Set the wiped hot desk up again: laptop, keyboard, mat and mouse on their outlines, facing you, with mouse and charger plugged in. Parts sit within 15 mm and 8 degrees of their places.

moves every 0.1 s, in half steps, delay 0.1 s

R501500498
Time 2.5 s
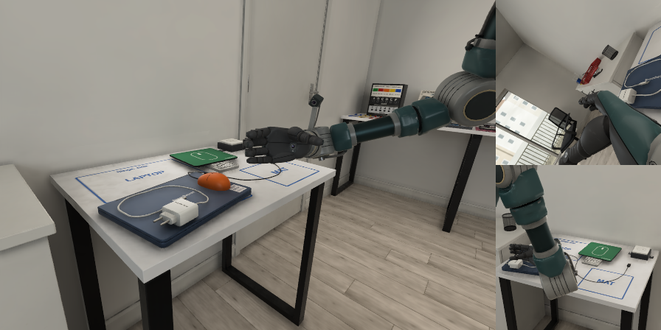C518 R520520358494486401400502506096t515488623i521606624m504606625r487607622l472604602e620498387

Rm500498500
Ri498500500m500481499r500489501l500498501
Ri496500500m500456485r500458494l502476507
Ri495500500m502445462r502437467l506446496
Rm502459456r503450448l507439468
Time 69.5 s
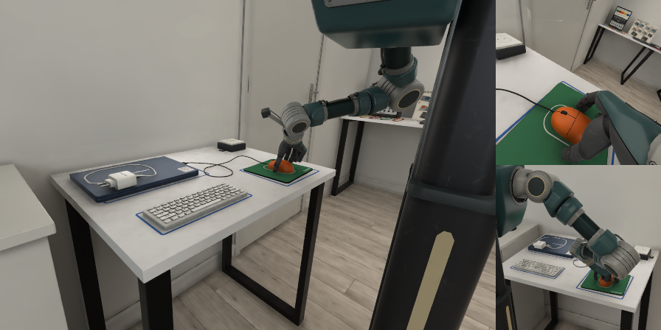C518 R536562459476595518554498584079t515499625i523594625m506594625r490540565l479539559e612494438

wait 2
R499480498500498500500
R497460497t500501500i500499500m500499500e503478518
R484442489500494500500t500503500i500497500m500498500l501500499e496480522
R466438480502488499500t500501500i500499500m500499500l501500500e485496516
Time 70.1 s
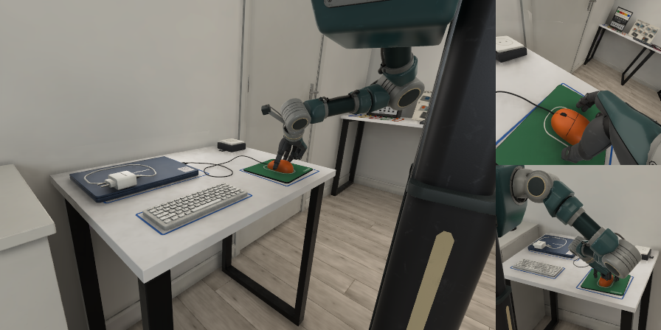C518 R535557459476595518553498585078t515500625i523593625m506593625r490540566l478539560e612492441

R434450462505478497500t500504500i500497500m500497500e462530501
R409466448509470498500t500499500i500501500m500501500e440554491
R393478439509466498500m500501500e427564487
R391480439509464498500e420558487
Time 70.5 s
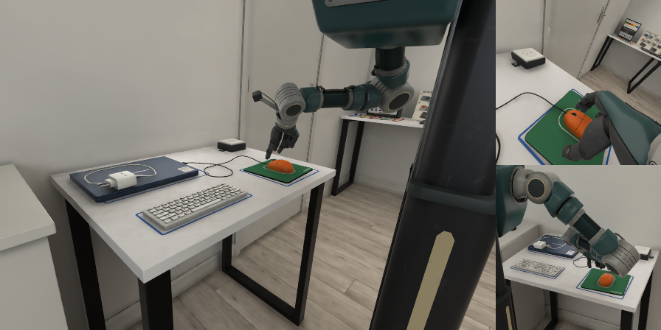C518 R521548451474595517538494592075t515502625i523592625m506592625r490540566l479539560e601501440

R393480439509464498500e418550488
R393482439508464500500e418540488
R393484439506462502500e421532491
R393484439503460503500e425524493
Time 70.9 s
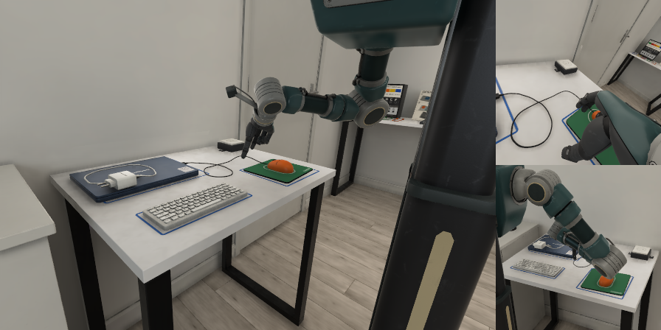C518 R502545441472595516517489598077t515501625i523593625m506593625r490540566l479539560e588509438

R396486442500460506500e433516495
R398488443496458507500e440508499
R399492445493456510500e448504501
R401492448490456512500e453498505
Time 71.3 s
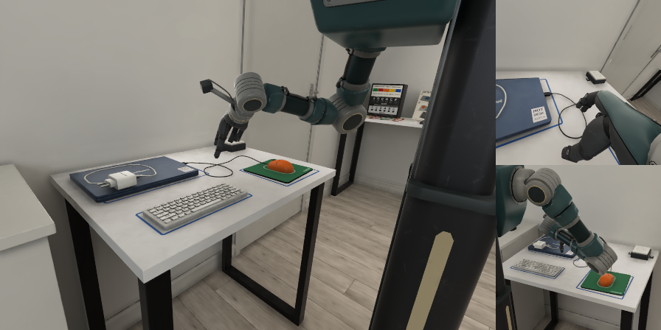C518 R478542428465594506486489598077t515501625i523593625m506593625r490540566l479539560e570513437

R401496448485454514500e460494509
R400500450480454517500e465490513
R401502452478452519500e466488515
R401502452478452519500e462484516
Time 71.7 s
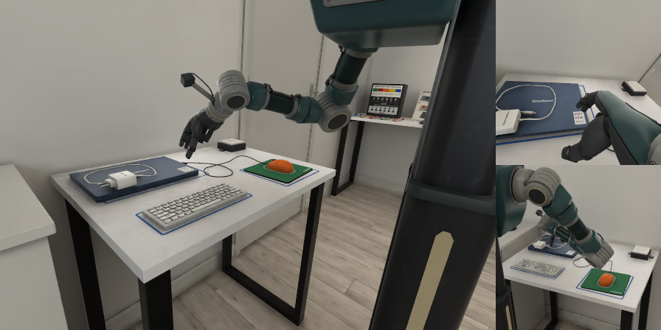C518 R457542418458589484457495590077t515501625i523593625m506593625r490540566l479539560e561511438

R403502453478452517500e454482516
R407502454478454517500e448480514
R418502461481460515500e450480513
R432502468484468512500
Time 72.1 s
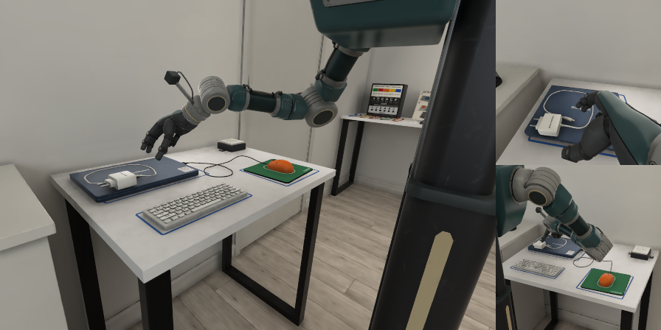C518 R437542407458580458430500572077t515501625i523593625m506593625r490540566l479539560e551508441

R454502478489478509500
R473500486492486506500
R490500493
hold
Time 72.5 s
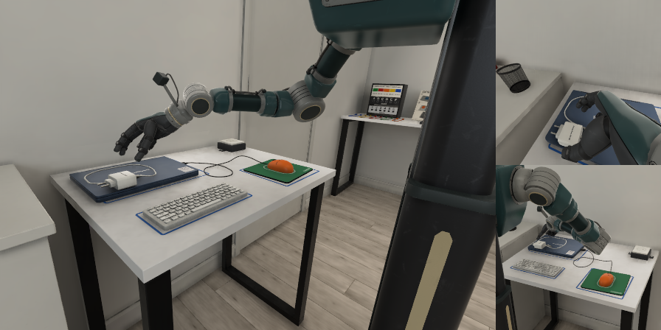C518 R428542403460575447420501560077t515501625i523593625m506593625r490540566l479539560e545505442

hold
hold
R499514496
R497530491500502500500
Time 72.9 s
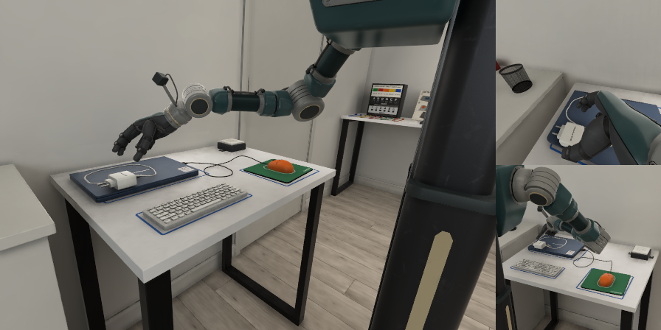C518 R428543403460575447420501561077t515501625i523593625m506593625r490540566l479539560e545506441

R494546486
R492548483500502500500
R495546488
R497540491499502502500
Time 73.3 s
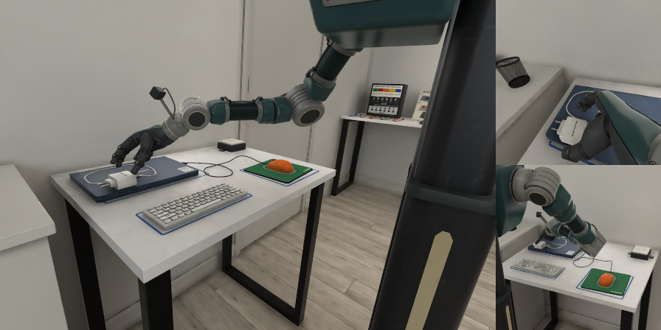C518 R427551401460575447421501561077t515501625i523593625m506593625r490540566l479539560e545509437

R498534493
R498524493e494504492
R499512496
R501504498
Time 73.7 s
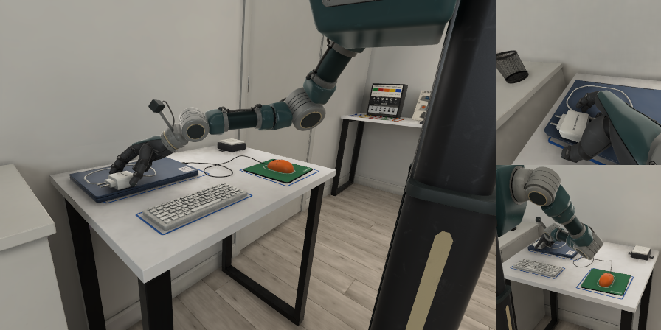C518 R426558400459574447422501562077t515501625i523593625m506593625r490540566l479539560e544511434

hold
Rt500501500i500496500m500497500
Rt500503500i500494500m500495500
R501500498i500494500m500495500
Rt500503500i500494500m500495500
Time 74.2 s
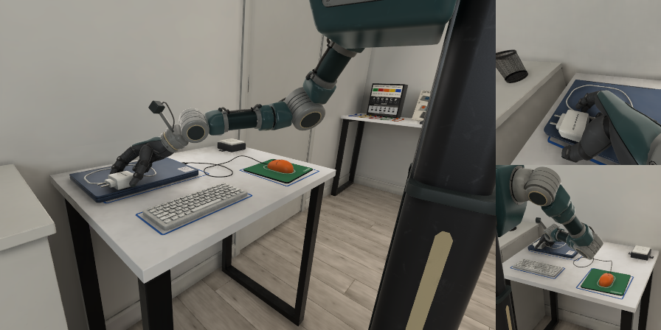C518 R426558400459574447422501562073t515502625i523589625m506590625r490540566l479539560e544511434

Rt500503500i500494500m500495500
Rt500503500i500495500m500495500
Rt500503500i500495500m500495500
Rt500503500i500495500m500495500
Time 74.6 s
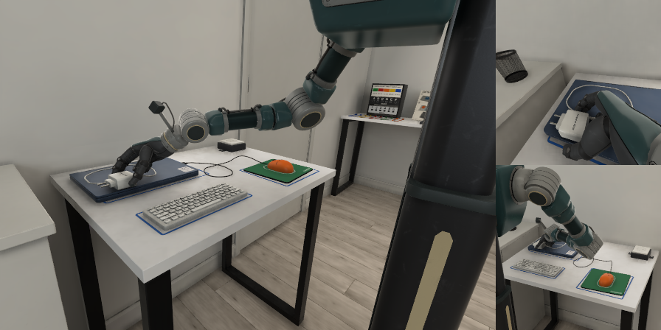C518 R426558400459574447422501562062t515506625i523582625m506583625r490540566l479539560e544511434

Rt500503500i500495500m500495500
Rt500504500i500501500m500495500
Rt500504500i500502500m500495500
Rt500504500m500495500
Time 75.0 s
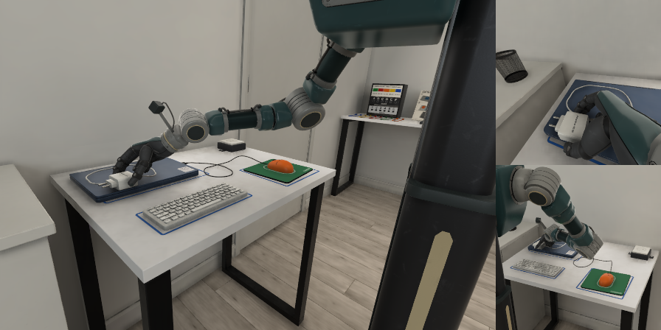C518 R426558400459574447422501562054t515509625i523579625m506578625r490540566l479539560e544511434

Rt500504500m500495500
Rt500508499i500496500m500496499
Rt501528495i499486498m500487496r500501498l500500498
Rt504546486i498477495m499478492r500500497l500500497
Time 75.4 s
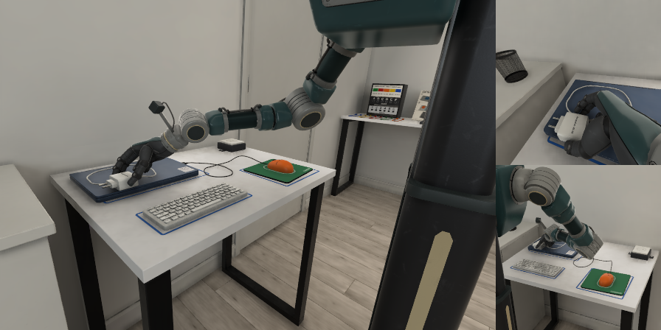C518 R426558400459574447422501562049t516512625i523578625m506575626r490540566l479539560e544511434

R501496498t505551480i498475493m499473489r500500497l501500497
R501482498i498475493r500500497l501501497
R499466498t505550480i498474493m499472489r500500497
R499460498m499471489r500500497l500500498
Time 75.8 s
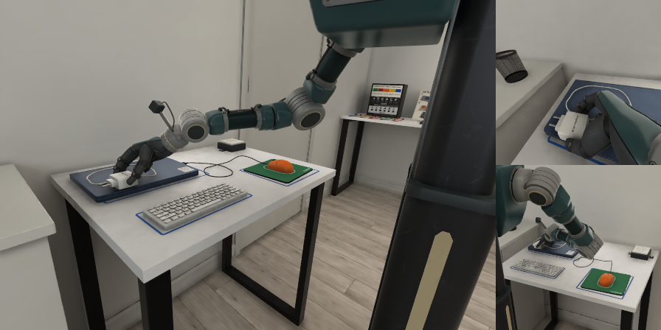C518 R426556400459574447422501562045t516515624i523576625m506575625r490540562l479539556e544511435

R501466498t505550479r500500497l500500498
R501478498
Rr500501497l500501498
hold
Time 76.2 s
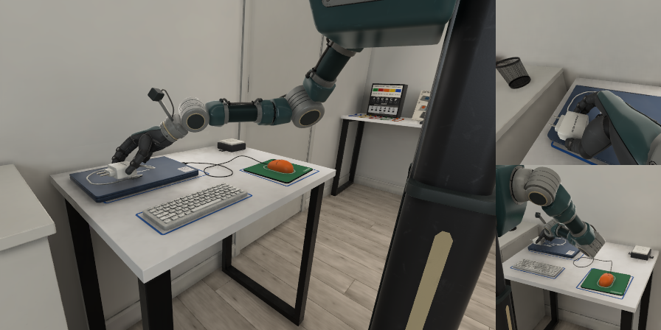C518 R426550400459574447422501562045t516515624i524575625m507575626r490540559l479540553e544509436

hold
R507496510506496500500r499501499l500501499
R515490527512492501500
R526484554522486504500
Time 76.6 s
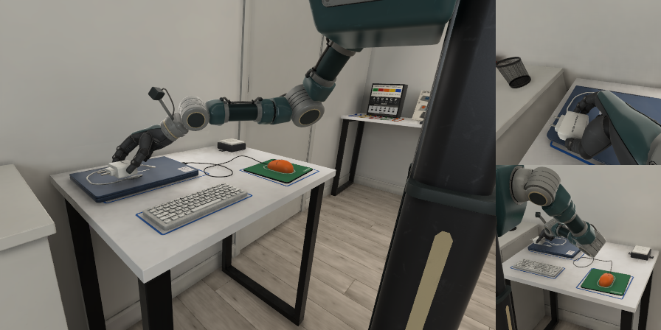C518 R427550402460576448421499561045t516515624i524575625m507575626r490541557l478541552e544509437

R534478570529482507500r500501499l500501499
R541474587536480506500e539442572
R546472591539478509500e543436573
R547472595541476510500
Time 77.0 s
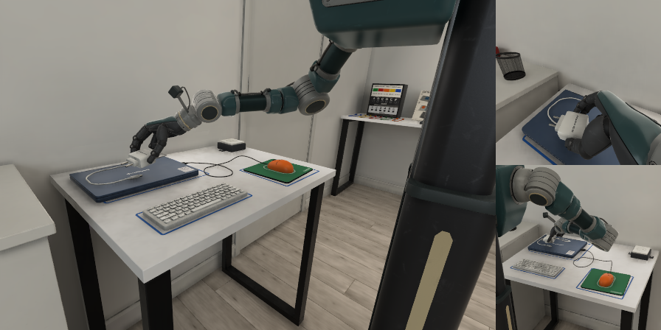C518 R434546417462584460414484549045t516515624i524575625m507575626r490542556l478542551e551501448

R549472596541476510500
R547472595541478510500
R548474593541480510500
R548476593541480508500
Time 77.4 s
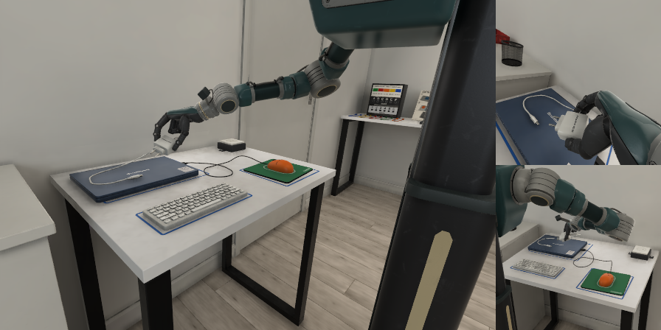C518 R445540440460590482410465525045t516515624i524575625m507575626r490542556l478542551e564486462

R550478594541478508500
R547480595541478508500
R547484595541478508500
R548484593542478506500
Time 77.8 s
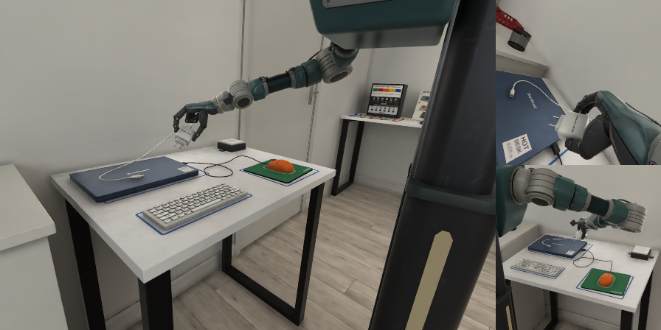C518 R455536460457590502410457500045t516515624i524575625m507575626r490542556l478542551e573473467

R548486593542478506500
R548488593543478504500
R548492593541476504500
R548494593541474502500
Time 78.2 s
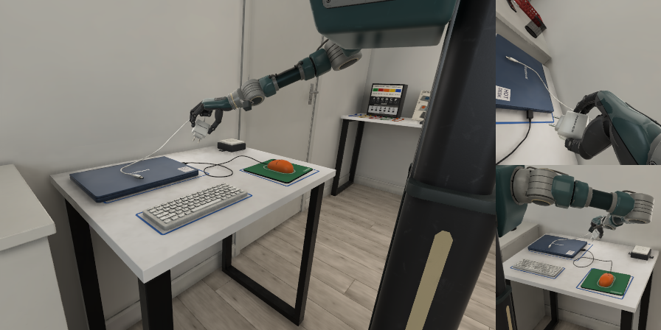C518 R463534478453586519413457476045t516515624i524575625m507575626r490542556l478542551e578466469

R548496593540474499500
R546496593540476497500e510484501
R546496593539476495500
R548498591540474493500
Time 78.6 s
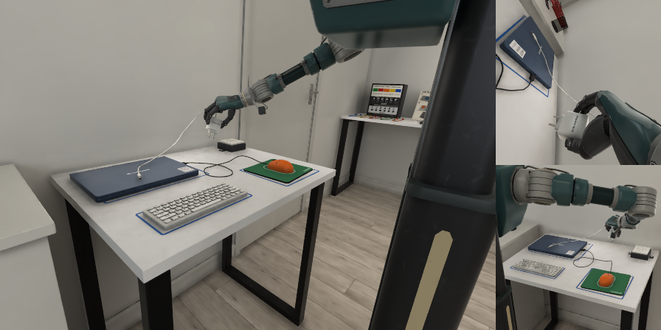C518 R474533500448578535420471448045t516515624i524575625m507575626r490542556l478542551e581459470

R546496593540474491500
R544498590538476490500
R542500585534480491500
R535504573529484494500
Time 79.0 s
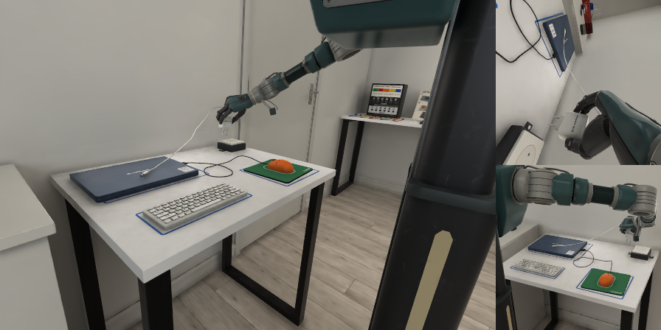C518 R482533517447572544428489431045t516515624i524575625m507575626r490542556l478542551e579458471

R527512556522488496500
R520522537513492498500
R512528522507496498500
R507526510
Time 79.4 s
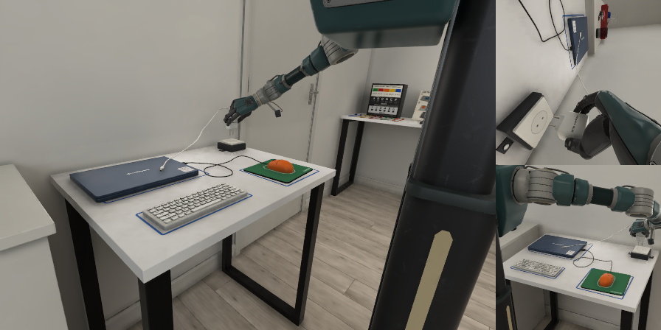C518 R487537529445567549434501425045t516515624i524575625m507575626r490542556l478542551e574462471

R505522504502500501500
hold
R501502498
hold
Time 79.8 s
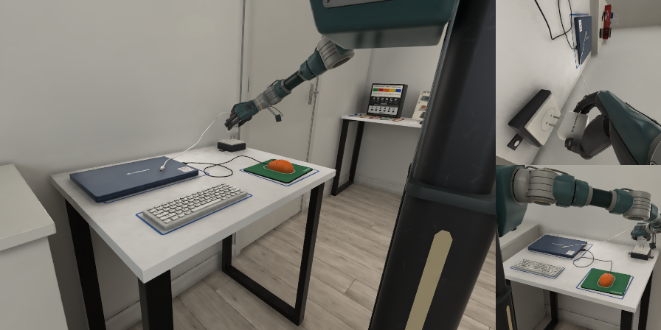C518 R488540530444567549434501425045t516515624i524575625m507575626r490542556l478542551e572465470

hold
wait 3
R502496494
hold
R501496496
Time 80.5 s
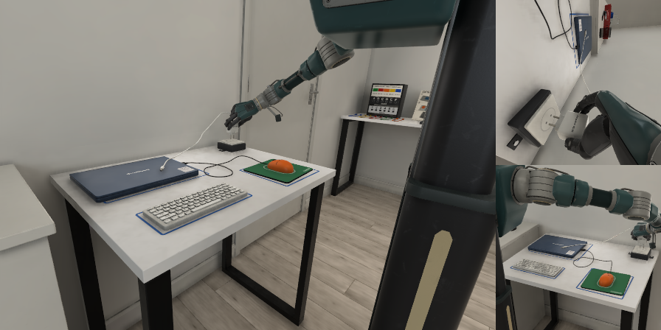C518 R488540530444567550434501425045t516515624i524575625m507575626r490542556l478542551e572465470

hold
hold
hold
R502504494
R502514494501500502500
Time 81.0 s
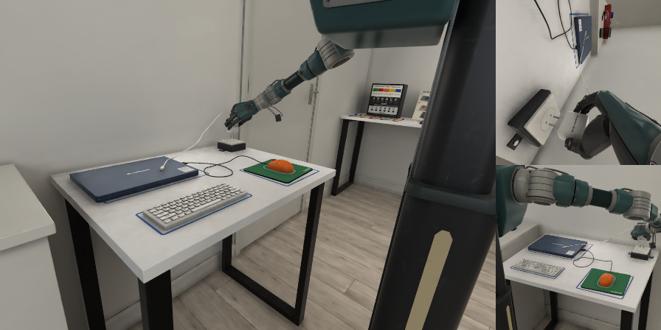C518 R488540530444567550434501425045t516515624i524575625m507575626r490542556l478542551e572465470

R502522494
R501522496
R499520496
R501522496
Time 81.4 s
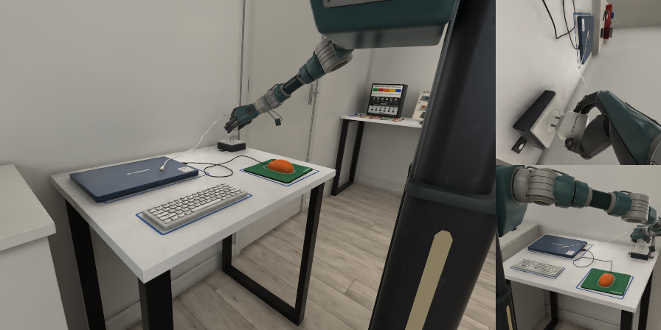C518 R487544530443566550434501425045t515515624i524575625m507575626r490542556l478542551e570468469

R504528495
R503534497
R503532497
R503534497
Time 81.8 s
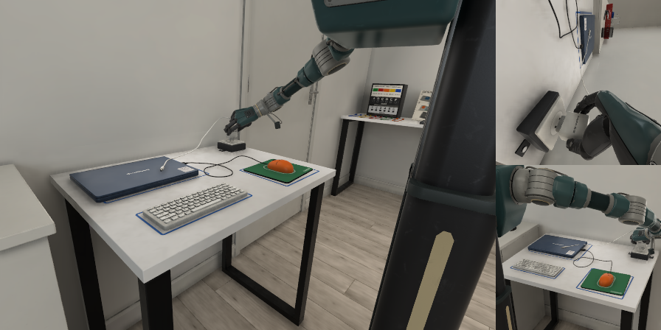C518 R487547529443565550434500425045t512515624i523575625m506576626r490542556l478542551e567471468

R505534497499498496500
hold
hold
hold
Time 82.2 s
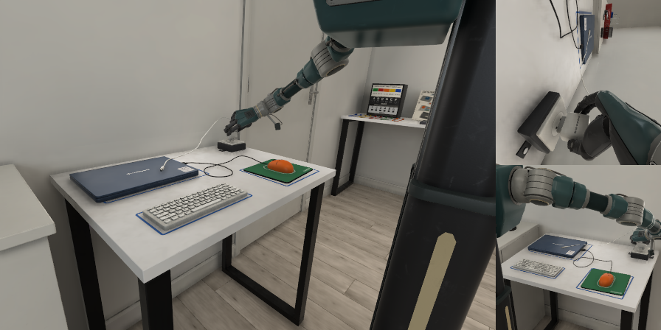C518 R487547529442564550434499425045t511515624i523575625m506576626r490542556l478542551e566472468

R502536499
R502542499
hold
hold
hold
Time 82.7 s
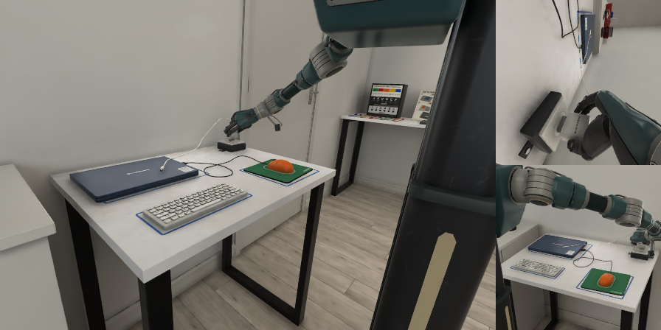C518 R487548529442564550434499425045t511515624i522575625m506575626r490542556l478542551e565473468

R501522496
R501510496
R501502498
R503494497t505540488i499480495m500478492
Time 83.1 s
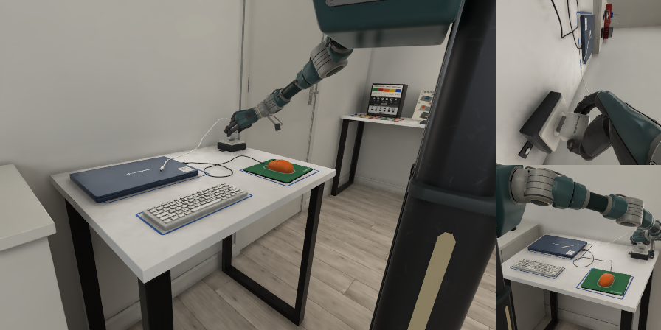C518 R487548529443565550434499425045t512515624i523575625m506575626r490542556l478542551e566472468

Rt500514498i499493499m500492498
Rt498500500i499500500m499500500
Rt498499500i499501500m499501500
R503496497t498499500i500502500m500502500
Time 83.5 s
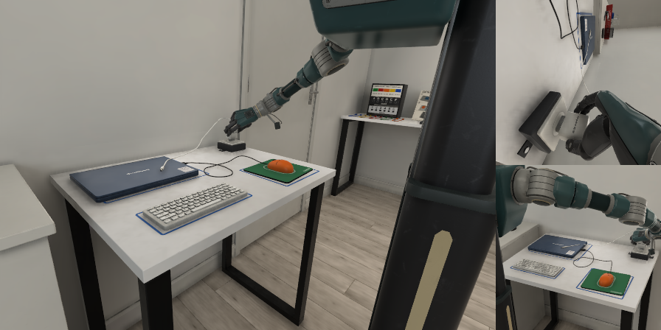C518 R487547529443566549435500424049t513513624i523576625m506576626r490542556l478542551e568471469

Rt499499499i500502500m500502500
Rt500495499i500505500m500505500r500499501l500499501
Rt501492500i501512500m500511499r500497503
Rt502494500m500509499r500498506l501498505
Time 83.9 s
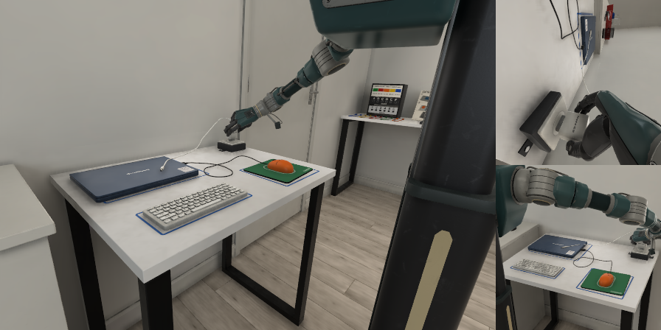C518 R488547530444566550435501424056t512509623i523581625m506581626r490542557l478542551e568470469

Rt502498501i501505500m500504500l501499503
R502496494t502499500i500501500m500502500l501499506
R510486486t501494500i500506500m500506500r500500502
R521472477t500488500i500512500m500512500r500500502l500499504
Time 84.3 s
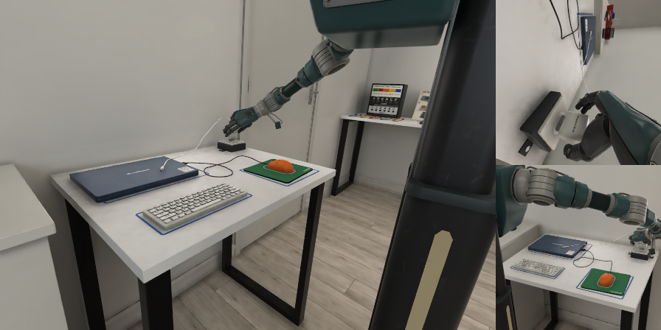C518 R488547530444566549435501424068t514505624i524589625m506588626r490540562l479540556e569470469

R535458466t500485499i500514499m500516500r500500502e565454507
R542450458t500488499m500512500r500500502
R539448447i500505499r500500502
R530454440
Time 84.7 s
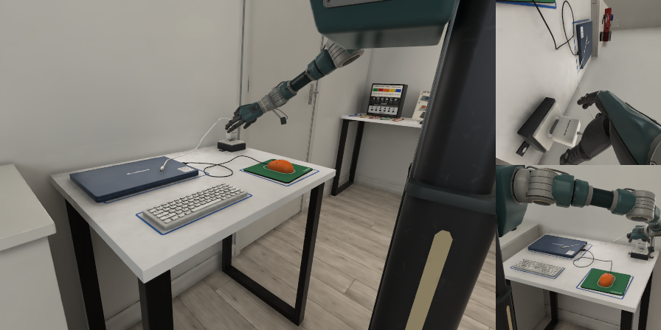C518 R495539523444566550434501425096t515488623i524604625m506605626r490540565l478539560e586459469

R520468447
R511480462
R504492480
hold
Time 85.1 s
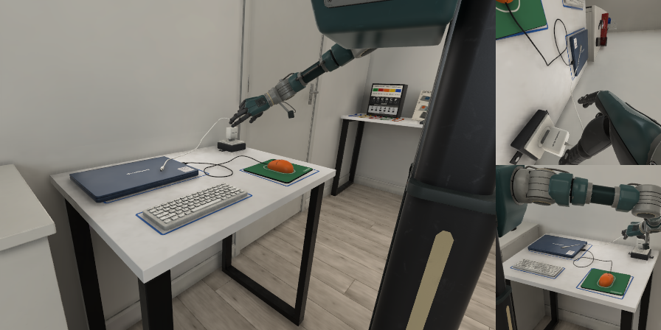C518 R498533514444566550434501424096t515487623i524606624m506606626r490540566l478539560e593455468

R501498498
hold
hold
R501498496m500499500
Ri497500500m499485500
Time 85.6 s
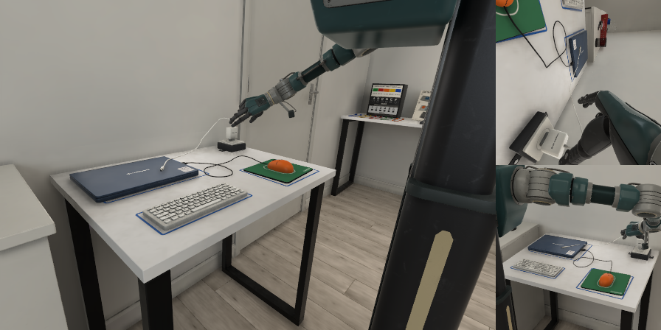C518 R498533514444566549435501424096t515487623i524606624m506606626r490540566l478539560e593454468

Ri494500500m499455486
Ri493500499m500443462
Ri494500499m501460455
Ri497500500m501483469
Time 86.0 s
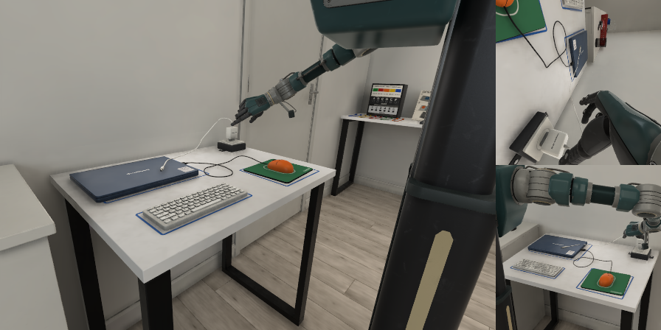C518 R498533514444566549435501424076t515487623i517605624m505552600r490540566l478539560e593454468

Rm501496488
Rm500498493
hold
R497498489498502501500t500510502i500495502
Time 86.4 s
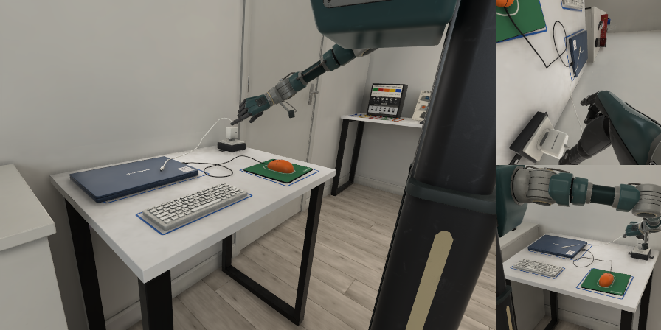C518 R498533514444566549435501424072t515487623i515606624m506543576r490540566l478539560e593454468

R488498476493508502500t500512502i500489502
R476500453487514502500t500514501i500489501
R464500431480522505500t500510497i500488497
R455500414474528505500t500509491i500490491
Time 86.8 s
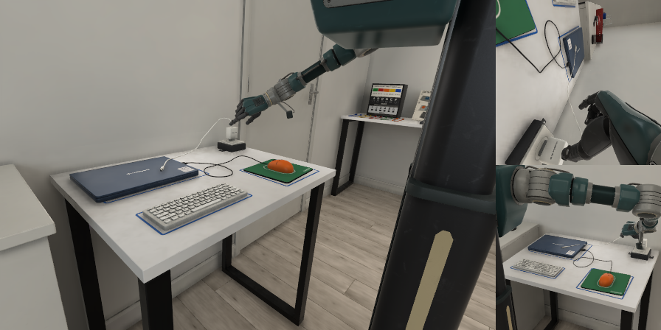C518 R495534508446569549430495429052t515501625i515594626m506543575r490540566l478539560e594454468

R447500403471530506500t500511484i500488484
R442502400470530504500t501510485i501489485
R441506401470528502500t501510490i501490491
R438506405471526500500t501512496i501490497
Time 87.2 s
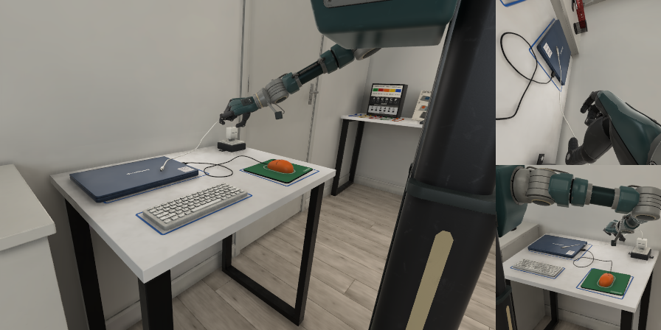C518 R483535487455578544416479450028t516516608i516576608m506543575r490540566l478539560e592458468

R436510406473522498500t501510499i501489500
R433512409474520496500t501509499i500495500
R430514413474518495500t501505500i501496500
R427516414474514490500t500500499i501494498m500500499r500500499l501500499e429542500
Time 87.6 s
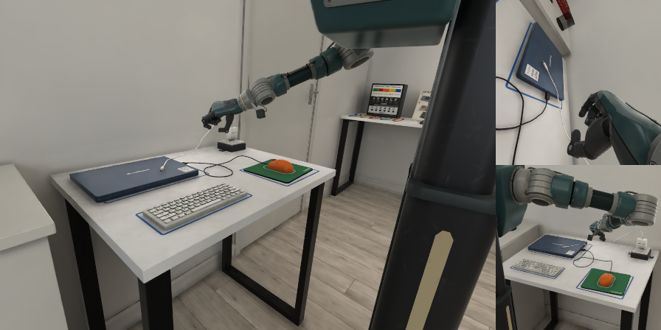C518 R471538471462585535410473466013t517527606i517567608m506543575r490540566l478539560e586464468

R426516418476512489500t499495500i500498500r500500501l501500500e419536499
R426520420476508489500t500501500m500501500e411530497
R423522421477506487500t501507498i501493498m500501499r500501499l500500499e404526493
R425522424477504485500t501501500i500501500m500500501r500501500l499500500e403520488
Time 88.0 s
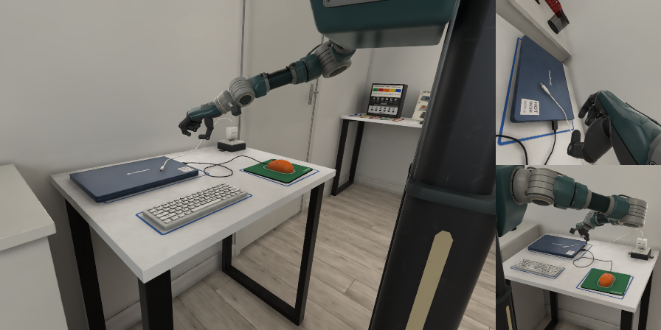C518 R455543452472594520405476479010t517529606i518563607m506544574r490540566l479539559e565473467

R427520430479504486500t500502499i500498499l500501500e404512486
R442518443483502489500t500499501i499504501m500500501r500500501l500500501
R459512461488502492500t500500501
R480506477495500496500
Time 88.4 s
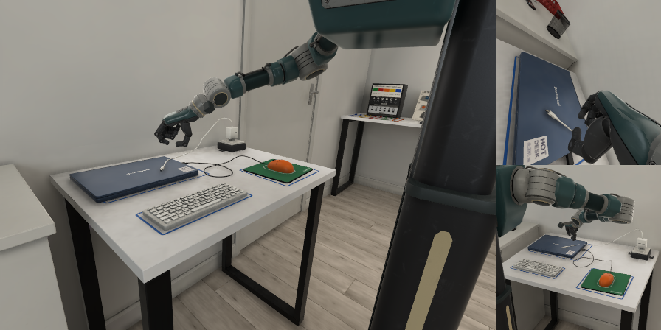C518 R442547441480598509403482483009t517530606i518564607m506543574r490541566l478539560e549475465

R493502490
R499500496500500500500
hold
hold
hold
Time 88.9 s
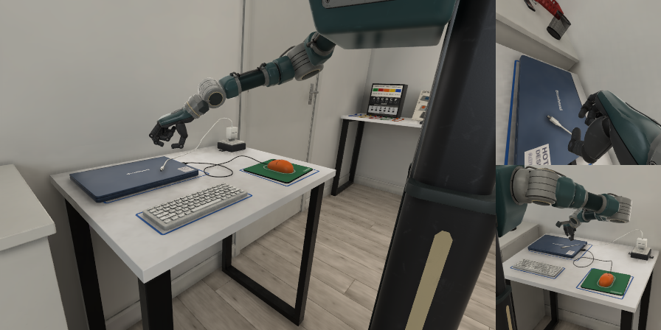C518 R441547440481598508403482483010t517529606i518565607m506543574r490540566l478539560e547476464

hold
R501500498
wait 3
R497512491497500495500
R492528485493500490500
R485544479491502483500
R486552477489502480500
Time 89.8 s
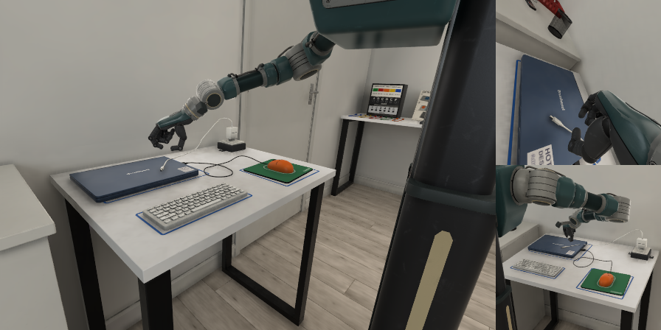C518 R441550438484599505402485484010t517529606i518565607m506543574r490540566l478539560e545476464

R488548478492500485500
R494540486496500493500
R499534489
R500528492499500498500
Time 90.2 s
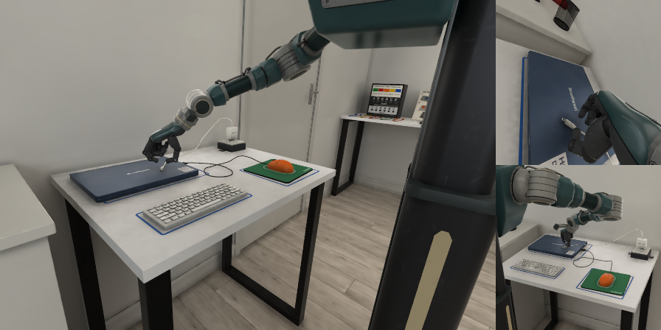C518 R438561434495600499401495485010t517529606i518565607m506543574r490540566l478539560e536478459

R500516494
hold
hold
hold
